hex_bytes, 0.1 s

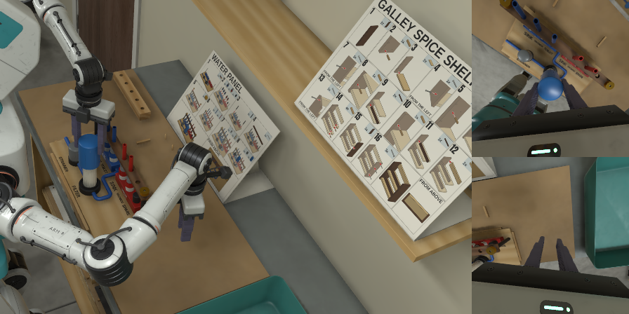R 60 1248 997, 0 100 0, 21 -1 -98, 32. L -222 1246 1263, 0 100 0, 96 0 -28, 59. Base. Camera 1452, 11 69 71, 99 -15 0

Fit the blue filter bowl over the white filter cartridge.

800800800800800800C057FB8048858008008009E2800800800
